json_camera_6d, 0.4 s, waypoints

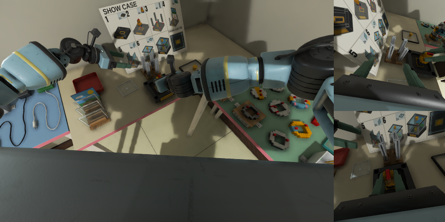R -35 -151 603, -43 -30 85, 85 -46 26, 23. L -203 -244 611, 71 -12 70, 53 74 -41, 80. Base. Head 3 60. Camera 525, 0 -50 -87
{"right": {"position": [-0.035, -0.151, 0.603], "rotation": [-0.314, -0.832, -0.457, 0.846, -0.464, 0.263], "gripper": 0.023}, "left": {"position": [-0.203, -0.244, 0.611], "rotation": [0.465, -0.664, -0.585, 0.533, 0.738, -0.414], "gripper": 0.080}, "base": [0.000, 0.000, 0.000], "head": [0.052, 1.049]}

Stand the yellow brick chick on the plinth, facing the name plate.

{"right": {"position": [-0.035, -0.144, 0.615], "rotation": [-0.314, -0.832, -0.458, 0.846, -0.464, 0.263], "gripper": 0.013}, "left": {"position": [-0.203, -0.244, 0.611], "rotation": [0.460, -0.670, -0.583, 0.546, 0.731, -0.409], "gripper": 0.080}, "base": [0.000, 0.000, 0.000], "head": [0.054, 1.048]}
